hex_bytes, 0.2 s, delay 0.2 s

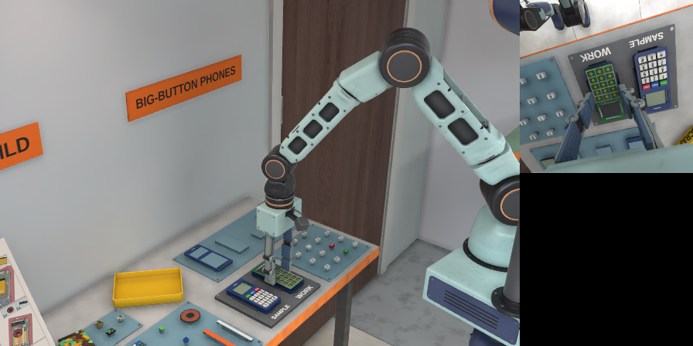R 46 862 1223, 0 100 1, -63 1 -78, 50. Base. Camera 898, 0 44 90, 100 0 0

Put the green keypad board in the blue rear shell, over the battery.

8008008008008008008E6800800800
